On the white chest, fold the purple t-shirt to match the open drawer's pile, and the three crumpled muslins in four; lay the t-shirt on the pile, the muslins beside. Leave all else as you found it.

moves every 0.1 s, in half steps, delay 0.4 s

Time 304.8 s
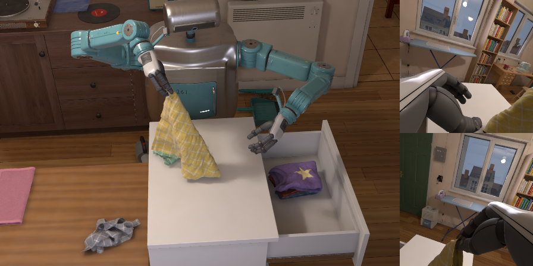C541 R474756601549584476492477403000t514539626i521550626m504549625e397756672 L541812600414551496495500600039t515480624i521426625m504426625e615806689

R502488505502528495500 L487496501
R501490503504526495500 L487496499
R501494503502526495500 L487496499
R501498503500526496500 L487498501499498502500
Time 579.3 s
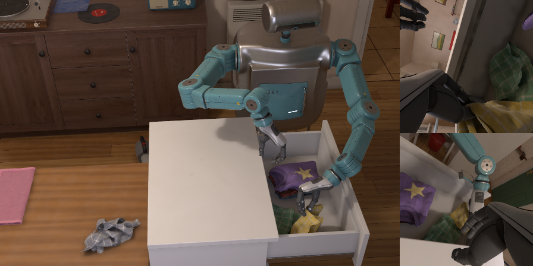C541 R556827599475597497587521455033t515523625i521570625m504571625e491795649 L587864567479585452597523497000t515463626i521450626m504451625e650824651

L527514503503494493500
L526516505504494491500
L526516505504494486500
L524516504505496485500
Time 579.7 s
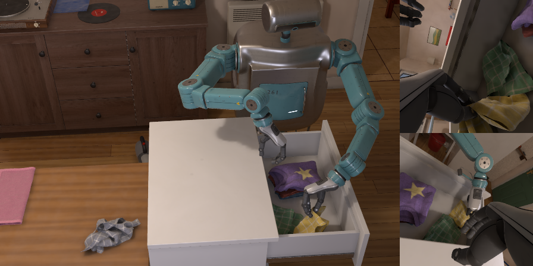C541 R556827599475597497587521455033t515523625i521570625m504571625e491795649 L593866568485587453598518501000t515463626i521450626m504451625e654825652

L523514503507496485500
L524516506507494484500
L524516506505494483500
L518514504504494486500
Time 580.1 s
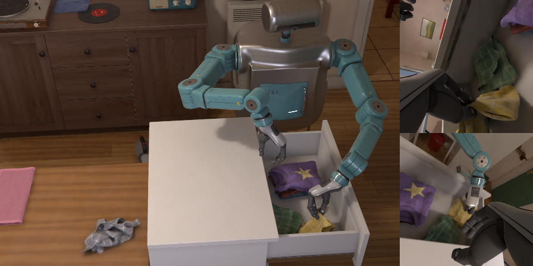C541 R557827599475597497587521455033t515523625i521570625m504571625e491795649 L599870569494589455599510506000t515463626i521450626m504451625e658825653

L513510501504496491500
L506506501502498495500
L502502501
hold
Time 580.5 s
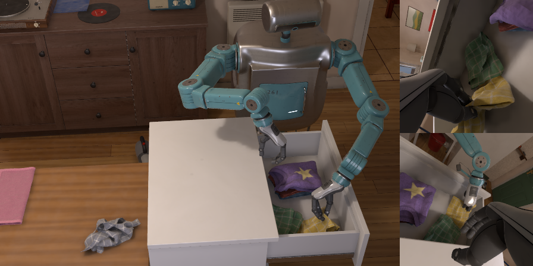C541 R557827599475597497587521455033t515523625i521570625m504571625e491795649 L604873570506591459599498510000t515463626i521450626m504451625e659823652

hold
L502504501501500494500
L506510501503498488500
L508516501504498480500
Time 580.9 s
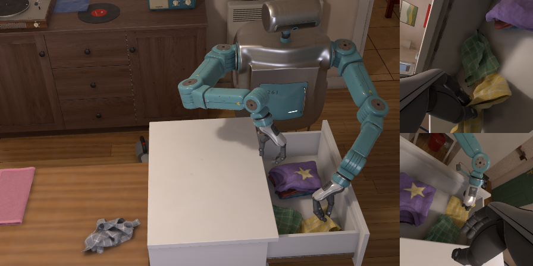C541 R557827599475597497587521455033t515523625i521570625m504571625e491795649 L606875571509591460599495511000t515463626i521450626m504451625e658822652

L512520503507496475500e472480490
L512522503507496470500
L514520504507496470500
L510520502506498476500
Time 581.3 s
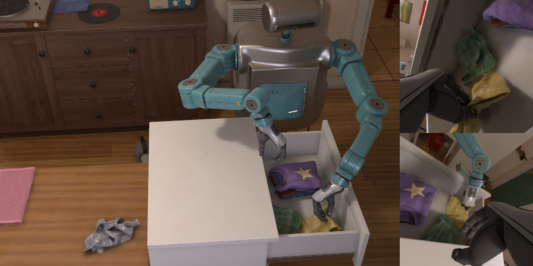C541 R557827599475597497587521455033t515523625i521570625m504571625e491795649 L607876571515591462599489512000t515463626i521450626m504451625e657822652

L508514501505498483500
L504506502502498490500
hold
L500500500
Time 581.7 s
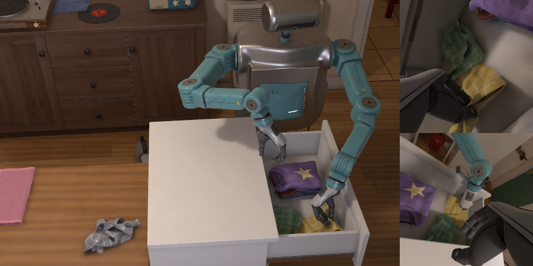C541 R556827599475597497587521455033t515523625i521570625m504571625e491795649 L610880572534588466594468513000t515463626i521450626m504451625e651818650

hold
hold
Li500508497
Lt501494498i500501500m500497500
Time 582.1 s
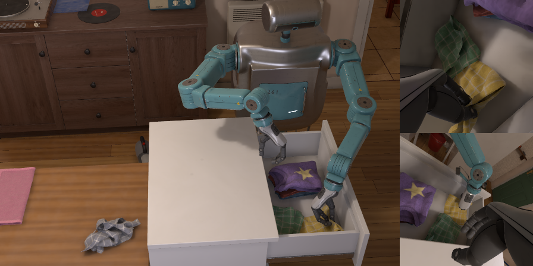C541 R557827599475597497587521455033t515523625i521570625m504571625e491795649 L611881572540586468592463514000t515463626i521450626m504451625e647818649

Lt500505499i500489501m500487500
Lt500512499i499483501m500485500
Lt500514499i500481499m500487500
Li500488499m500490500
Lt500504500i500495499
hold
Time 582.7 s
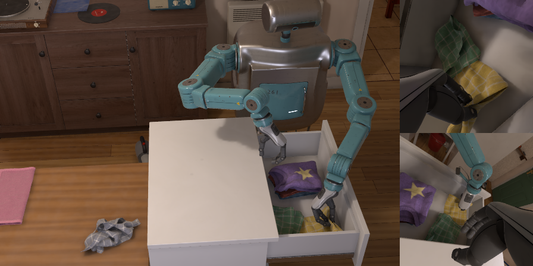C541 R557827599475597497587521455033t515523625i521570625m504571625e491795649 L611881572540586468592463514000t515463625i521448626m504447625e647818649

hold
hold
hold
hold
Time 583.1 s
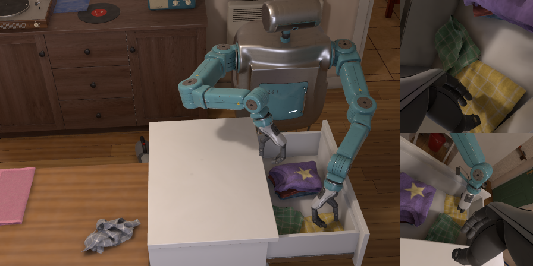C541 R557827599475597497587521455033t515523625i521570625m504571625e491795649 L611881572540586468592463514030t515476624i521430625m504431625e647818649

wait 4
L499490502
L500478504499500502500
L500462504500500504500
L499454506499500506500
L494448508500500509500
L494450508501500512500
L490448507501500513500
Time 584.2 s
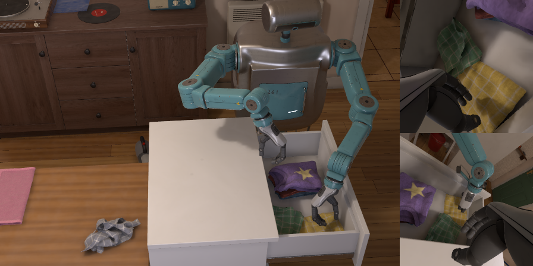C541 R556827599475597497587521455033t515523625i521570625m504571625e491795649 L611879572539586468592464514030t515476625i521430625m504431625e648817649

L490450509501498513500
L489450510501498512500
L491450511503500512500e519476502
L491450511504498511500
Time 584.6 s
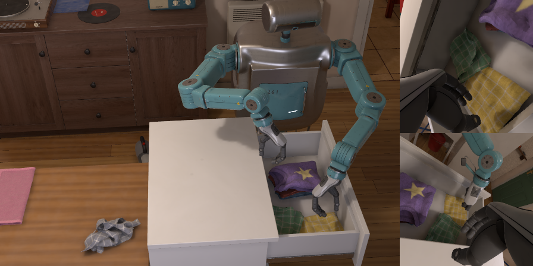C541 R557827599475597497587521455033t515523625i521570625m504571625e491795649 L610868574533589468594470514030t515476625i521430625m504431625e654813649

L493452510505496509500
L492450512508494508500
L494450513508494506500
L493450515508494506500
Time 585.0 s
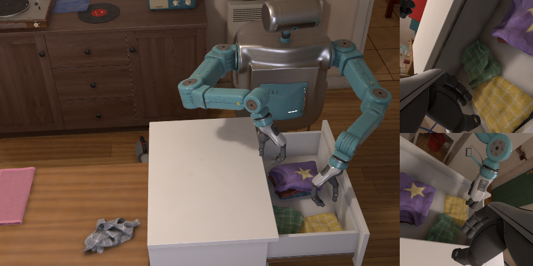C541 R556827599475597497587521455033t515523625i521570625m504571625e491795649 L607857576525592469597478514030t515476625i521430625m504431625e658809650

L493452515508494506500
L495452515508494506500
L495454515506494505500
L496460514505496504500
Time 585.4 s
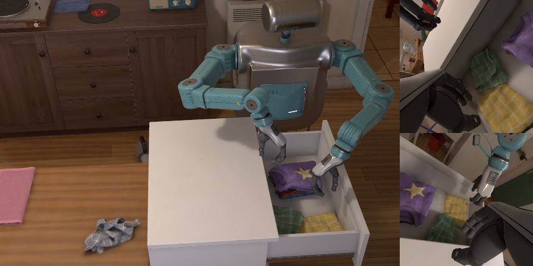C541 R557827599475597497587521455033t515523625i521570625m504571625e491795649 L606847579521594475597483517030t515476625i521430625m504431625e660805650

L498472510505498502500
L500486504504498502500
hold
hold
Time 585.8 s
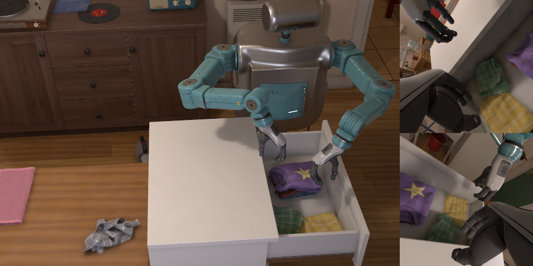C541 R557827599475597497587521455033t515523625i521570625m504571625e491795649 L605837582519596480597486520030t515476625i521430625m504431625e660800650

L500500500 B500499500
B500495500
B500488500
B500479500
B500471500
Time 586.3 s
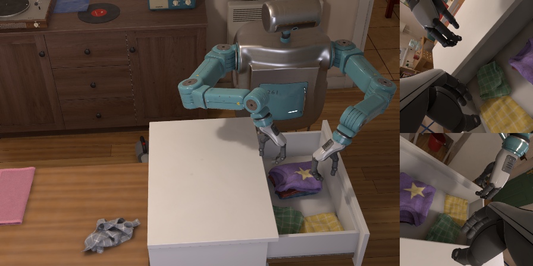C541 R557827599475597497587521455033t515523625i521570625m504571625e491795649 L604834583518597482597486521030t515476625i521430625m504431625e660799650

B500463500
B500455500
B499449501
B499444501
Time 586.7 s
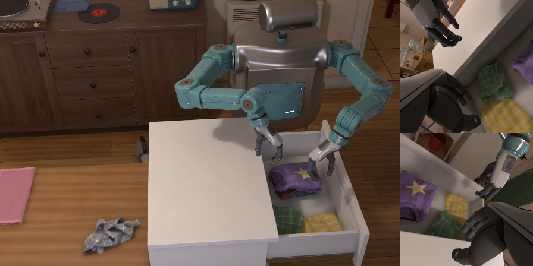C541 R552827599475597497587521455033t515523625i521570625m504571625e487795649 L600834583517597482597486521030t515476625i521430625m504431625e655799650

B500439500
L500500500 B500435500
B500433500
B499431500
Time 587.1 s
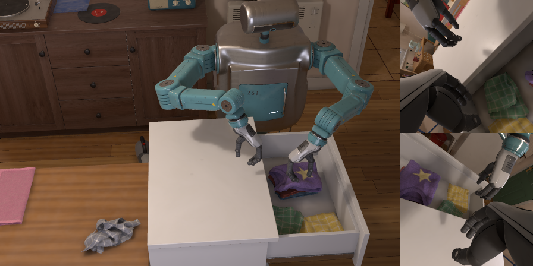C541 R533827598475597497587521455033t515523625i521570625m504571625e468795648 L581835582518597482597486521030t515476625i521430625m504431625e637799649

B499431500
B500431501
B500433501
B500436500
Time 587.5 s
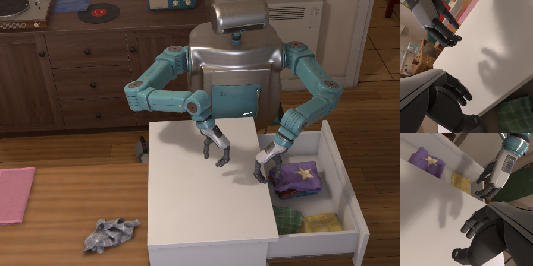C541 R505827597475597497587521455033t515523625i521570625m504571625e440795647 L553835581518597482597486521030t515476625i521430625m504431625e609799648

B499439500
B499444500
B500450500
B500457500
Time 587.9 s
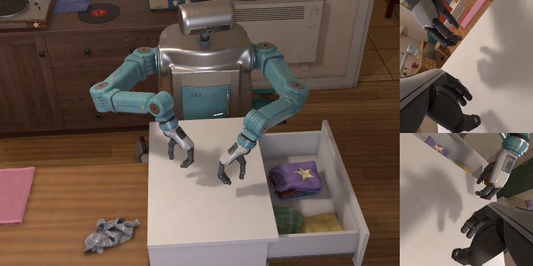C541 R475827596475597497587521455033t515523625i521570625m504571625e410795646 L523834580518597483597486522030t515476625i521430625m504431625e578799647

B500463500
B500471500
B500480500
B500488500
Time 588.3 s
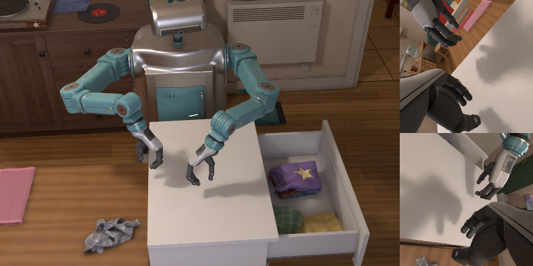C541 R452827595475597497587521455033t515523625i521570625m504571625e384795645 L500834580518597482597486522030t515476625i521430625m504431625e553799646

hold
hold
hold
hold
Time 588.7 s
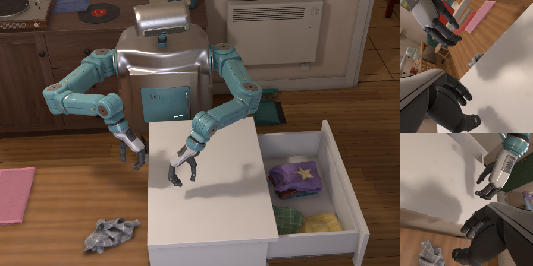C541 R437827595475597497587521455033t515523625i521570625m504571625e371795645 L485834579518597482597486522030t515476625i521430625m504431625e540799646

hold
hold
hold
R482504496497498497500t500499500i500501501m500501500
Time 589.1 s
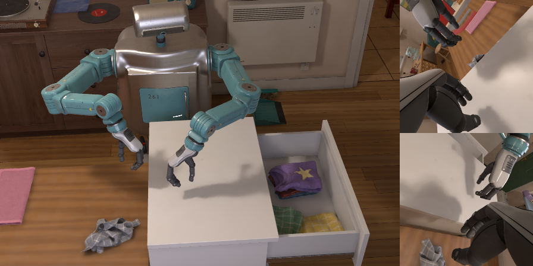C541 R436827595475597497587521455033t515523625i521570625m504571625e370795645 L484834579518597482597486522030t515476625i521430625m504431625e539799646

R459508493494498493500t500496500i500504501m500504500
R435516489492496488500
R421522487491494485500
R415528484489492484500
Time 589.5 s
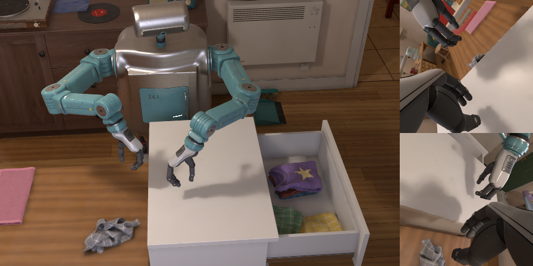C541 R435827595475597497587521455033t515523625i521570625m504571625e370795645 L483834579518597482597486522030t515476625i521430625m504431625e539799646

R418530483489494484500
R426534485490494483500
R432538485490494483500
R439542484488494484500e460526541
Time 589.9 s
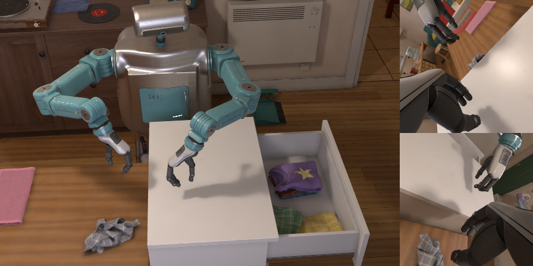C541 R426829593481598492589514456039t515520625i521574626m504574625e359800650 L483834579518597482597486522030t515476625i521430625m504431625e539799646

R446544485488494484500
R455546484489492484500
R461548485488492482500
R467552485487492479500
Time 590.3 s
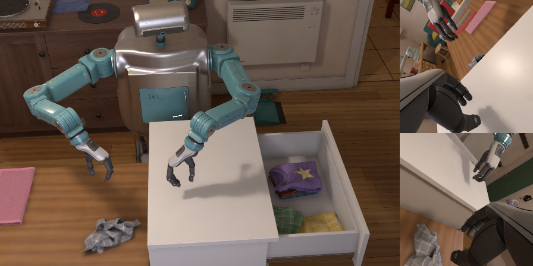C541 R408837589496599483592497461040t515519625i521574626m504575625e347808660 L483834579518597482597486522030t515476625i521430625m504431625e539799646

R471556487486492476500
R474562484485492474500
R476568485485492474500
R478576486485492474500
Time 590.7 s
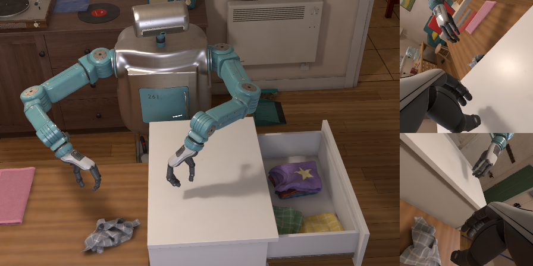C541 R399846585509596475593483467040t515519625i521574626m504575625e342814666 L483834579518597482597486522030t515476625i521430625m504431625e539799646

R481578485485490476500
R485582485485490476500
R489584484486492476500
R492572488489494480500
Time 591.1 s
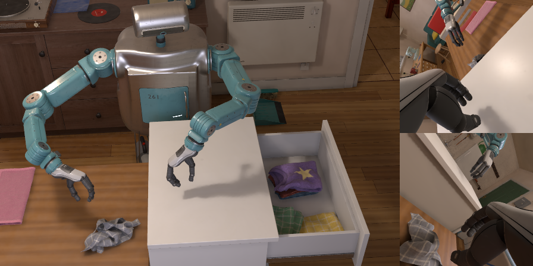C541 R394859582528590467589463474040t515519625i521574626m504575625e342824670 L483834579518597482597486522030t515476625i521430625m504431625e539799646

R495552491491496485500
R498528495494498493500
R499510497
hold
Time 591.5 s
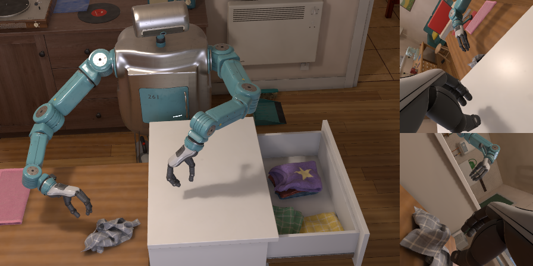C541 R391876578547579460582444485040t515519625i521574626m504575625e352837667 L483834579518597482597486522030t515476625i521430625m504431625e539799646

hold
R503502499500500500500t500496500i500504500m500504500
R506502501t500490500i500510500m500510500
R509502500501500498500t500485500i500515500m500514500
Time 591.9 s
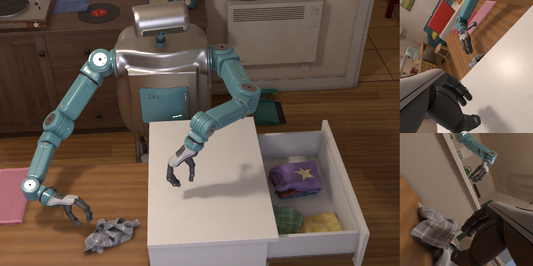C541 R391882577553574458578438489040t515519625i521574626m504575625e360840661 L483834579518597482597486522030t515476625i521430625m504431625e539799646

R510504498500500496500t500483500i500517500m500517500
R514504498t500484500i500516500m500516500
R514506498499500497500
R512506499499500497500i500504499
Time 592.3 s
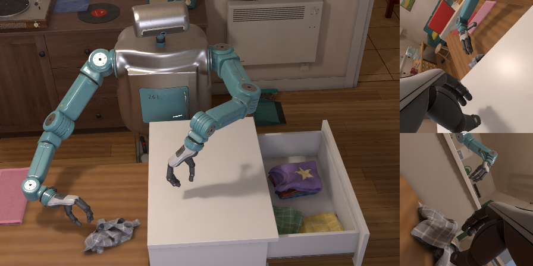C541 R392883577553574458578438489048t515515625i521578626m504579625e360840661 L483834579518597483597486522030t515476625i521430625m504431625e539799646

R512506499500500496500
R512506499500500496500
R510506498
R510506498499500497500
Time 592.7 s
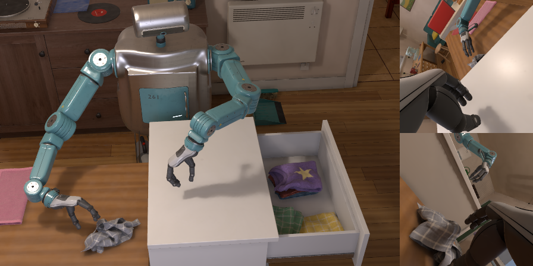C541 R394883577555572458576436489085t515497625i521598626m504597626e362841661 L483835579518597483597486522030t515476625i521430625m504431625e539799646

R512508499
R512510499501500498500
R510510498
R510510498
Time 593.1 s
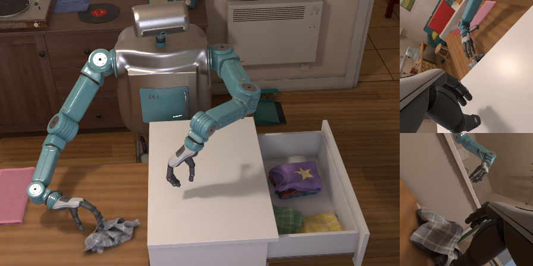C541 R396885576557571458575434490090t515494625i521599625m504599625e364842660 L483834579518597483597486522030t515476625i521430625m504431625e539799646

R507510499
R507512499
R507512499
R507510499
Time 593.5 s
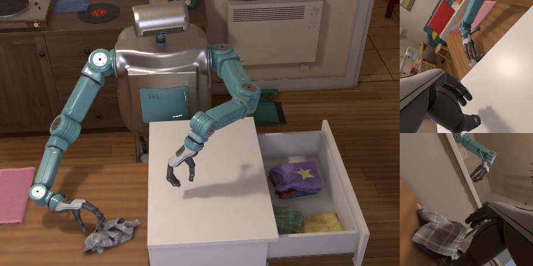C541 R398886576558570458574433490090t515494625i521599625m504599625e367842658 L483834579518597482597486522030t515476625i521430625m504431625e539799646

R505506498
hold
hold
hold
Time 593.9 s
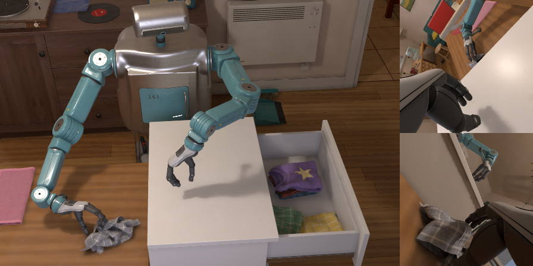C541 R400889576558570458574433490090t515494625i521599625m504599625e370842657 L483834579518597482597486522030t515476625i521430625m504431625e539799646

R503500499
R507502499
R513502499
R516502498
R518502499
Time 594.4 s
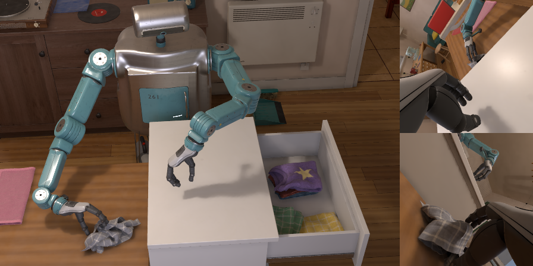C541 R401890575558570458574433490090t515494625i521599625m504599625e371842655 L483834579518597482597486522030t515476625i521430625m504431625e539799646

R518500499
R518500499
R516500498
R516500498
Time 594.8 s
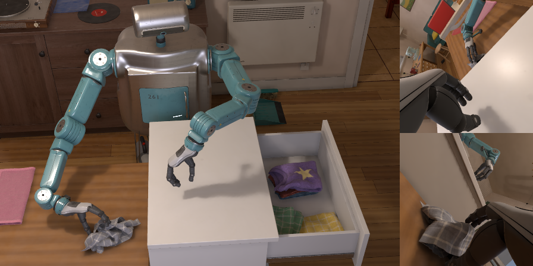C541 R403890575558570458574433490090t515494625i521599625m504599625e371843656 L483834579518597482597486522030t515476625i521430625m504431625e539799646

R512500499
hold
hold
hold
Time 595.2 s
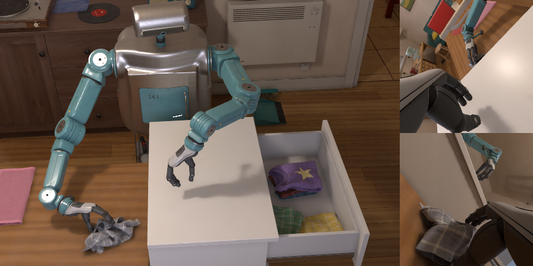C541 R407890575558570458574433490090t515494625i521599625m504599625e371845658 L483834579518597482597486522030t515476625i521430625m504431625e539799646

Rt500504500i500494500m500495500
R497502501498500499500t500510500i500488500m500489500
R497504501499500497500t500510500i500488500m500488500
R497504501t500509499i500488500m500488500
R498502499501502498500t500509499i500495500m500495500
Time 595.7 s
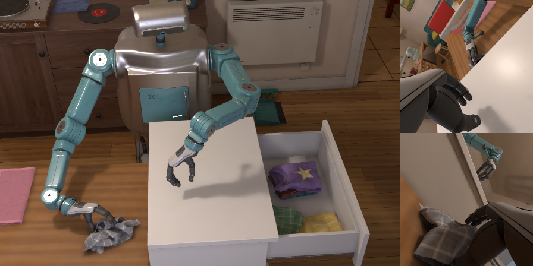C541 R409890575558570458574433490090t515494625i521599625m504599625e371845658 L483834579518597482597486522030t515476625i521430625m504431625e539799646

R497502501t500508500i500495500m500495500
R497502501499502497500t500504500m500496500
R497502501m500499500
R497504501499500497500t501505500i500496500m500498500
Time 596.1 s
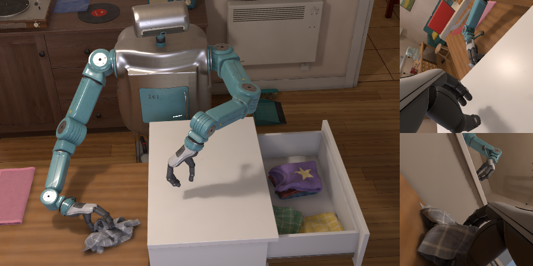C541 R408891575558569457573432490063t515507625i521584625m504585625e372845657 L483834579518597483597486522030t515476625i521430625m504431625e539799646

R497502501499500497500t501508499i500494499m500497499
R497500501500500496500
Rt500505500i500495500m500496500
R496498500500502496500t500502500i500498500m500497500
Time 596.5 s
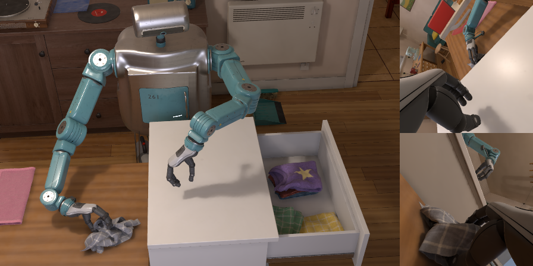C541 R408891575559568456572431489054t515512624i521581625m504582625e372846658 L483834579518597482597486522030t515476625i521430625m504431625e539799646

R496498500499502493500t499500500m500497500
R495496502499502493500i500499500m500498500
R497492501499502493500
R496490500501504494500
